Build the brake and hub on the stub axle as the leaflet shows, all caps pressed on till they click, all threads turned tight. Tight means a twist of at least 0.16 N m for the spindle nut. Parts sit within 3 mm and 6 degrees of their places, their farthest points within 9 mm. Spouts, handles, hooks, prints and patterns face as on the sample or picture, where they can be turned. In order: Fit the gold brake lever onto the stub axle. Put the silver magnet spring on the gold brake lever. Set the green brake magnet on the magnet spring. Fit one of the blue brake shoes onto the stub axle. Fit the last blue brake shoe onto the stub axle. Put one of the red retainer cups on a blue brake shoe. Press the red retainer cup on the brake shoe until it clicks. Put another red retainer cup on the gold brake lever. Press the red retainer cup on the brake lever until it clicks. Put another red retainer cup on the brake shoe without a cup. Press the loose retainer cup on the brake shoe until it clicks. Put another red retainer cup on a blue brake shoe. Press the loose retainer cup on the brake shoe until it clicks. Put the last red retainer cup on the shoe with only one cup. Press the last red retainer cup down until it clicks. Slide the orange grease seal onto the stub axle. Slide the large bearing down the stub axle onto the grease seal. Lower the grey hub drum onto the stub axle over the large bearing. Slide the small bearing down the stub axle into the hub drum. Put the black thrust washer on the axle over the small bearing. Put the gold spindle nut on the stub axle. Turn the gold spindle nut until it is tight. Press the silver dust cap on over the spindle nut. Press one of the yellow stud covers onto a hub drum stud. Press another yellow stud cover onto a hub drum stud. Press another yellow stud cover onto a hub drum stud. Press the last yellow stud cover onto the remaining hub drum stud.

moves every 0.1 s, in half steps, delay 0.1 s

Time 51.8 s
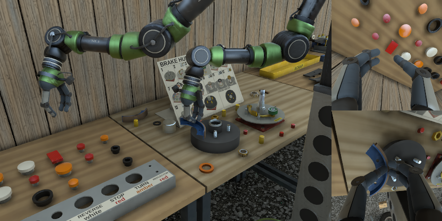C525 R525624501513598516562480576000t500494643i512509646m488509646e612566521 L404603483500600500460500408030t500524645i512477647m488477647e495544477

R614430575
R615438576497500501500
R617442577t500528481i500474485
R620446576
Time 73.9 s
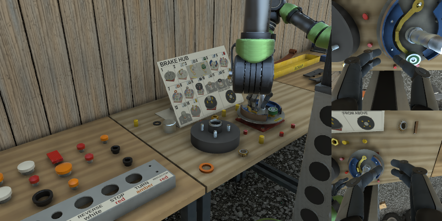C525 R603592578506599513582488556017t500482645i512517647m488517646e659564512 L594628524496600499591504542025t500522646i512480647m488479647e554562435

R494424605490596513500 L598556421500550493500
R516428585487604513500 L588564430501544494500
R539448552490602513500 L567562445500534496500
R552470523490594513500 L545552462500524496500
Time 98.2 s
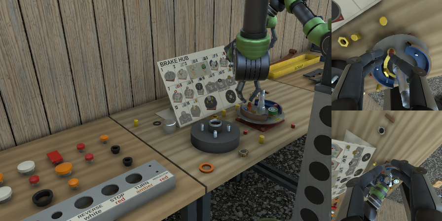C525 R610583593500600500597500475017t500482645i512517647m488517646e653565515 L585632556499600499599501513015t500517645i512484646m488484646e562565468

L498516499
L501530498
L499542497
L498542496t500502501
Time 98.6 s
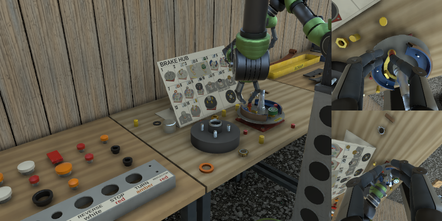C525 R610583592500600500597500475017t500482645i512517647m488517646e653565515 L586633556500600500599500512013t500515644i512484646m488484646e562565469

hold
Lt500506504
L490536496t500507505
Lt500509506
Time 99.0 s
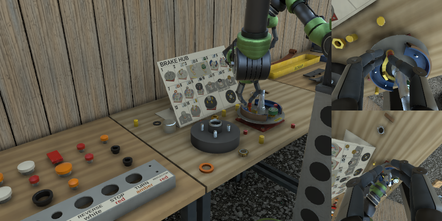C525 R611583592500600500597500475017t500482645i512517647m488517646e653564515 L587634556502600501599498512010t500512642i512484646m488484646e562565470

Lt500510507
Lt500511507
Lt500512507
L490540496t500513507
Lt500514507
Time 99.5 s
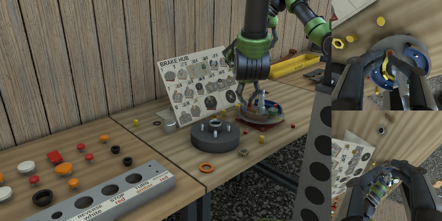C525 R610583592500600500597500475017t500482645i512517647m488517646e653565515 L587634556502600501599498512010t500512643i512484646m488484646e562565470

Lt500515508
Lt500516508
hold
Lt500517507
Lt500518506
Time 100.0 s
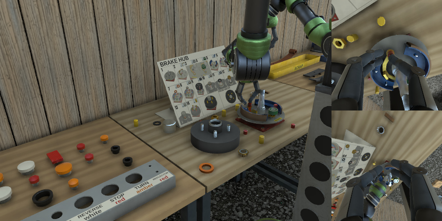C525 R610583591500600500597500475017t500482645i512517647m488517646e653565515 L586633556503600501599497512011t500513644i512484646m488484646e562565470

R499498506 L492542498
R497484505 L493528496t500519506
R492464502500496500500t500496500i500503499m500504500 L493510496t500519506
R468444487500486500500 L493490496499498506500t500519506
R444436468500474500500i500503500 L488468493499496506500
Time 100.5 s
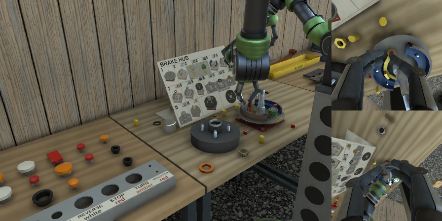C525 R610580592500600501597500476021t500480645i512518646m488518646e653565516 L585633556502600500599498512014t500516646i512484646m488484646e562565469

R417458444500462500500 L470458479500488504500t500516504
R400490427500452500500 L442450464501478503500t500499499
R389526418500446500500 L413456447499470502500t500488496
R385552415499446502500 L392464436500464500500t500487495
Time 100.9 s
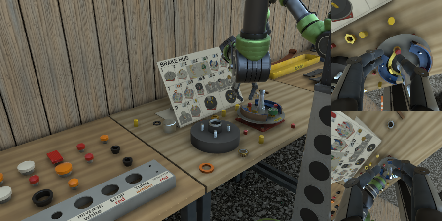C525 R595575583501600501600499499025t500478645i512520647m488520646e653565522 L578626553500600500598500521024t500526649i512484646m488484646e562566462

R388570419499446502500 L380472431500460500500t500491497
R390582423497448501500 L376478431499458502500
R394588428499450502500 L376482431499456502500
R398592430499452502500 L376484431499456502500
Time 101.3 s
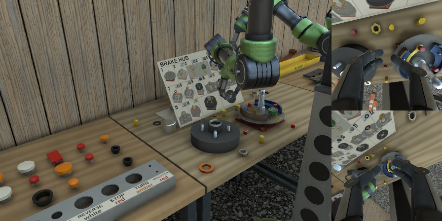C525 R578586570501600501596499527025t500478645i512520647m488520646e654565523 L559622542501600500591500542015t500517646i512484646m488484646e564565451

R400596429499452502500 L377488429499456502500
R402600430499454502500 L375488428499456502500
R404602431499454502500 L375492428499458502500
R404604434499456502500 L375494428499458502500
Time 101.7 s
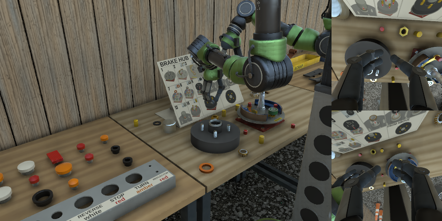C525 R564599561501600500588499548025t500478645i512520647m488520646e651566526 L542620532501600500580499560015t500517646i512484646m488484646e568564446

R408608436499456502500 L374496430501458503500
R409610437499456502500 L374498430499456502500
R411612438499458502500 L378504432499458502500
R415614440501458503500 L385510434499460502500
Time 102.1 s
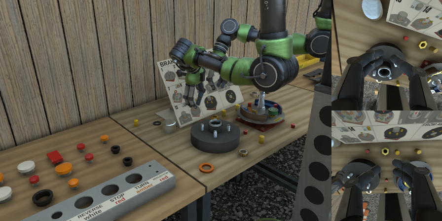C525 R548617550501600500572499569025t500478645i512520647m488520646e641565531 L521620520501600500562499578015t500517646i512484646m488484646e574564449

R421618445501462503500 L409516446499468502500
R430616450499466502500 L433520461498476503500
R447602460499474502500 L463516477
R466580475499482502500
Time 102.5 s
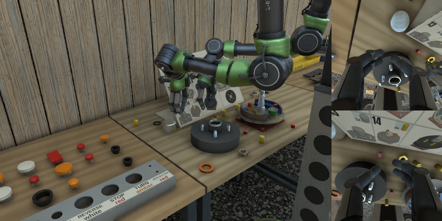C525 R536635542501600500558499582025t500478645i512520647m488520646e628563534 L508623513501600500550500587015t500517646i512484646m488484646e573565453

R485550486
hold
hold
hold
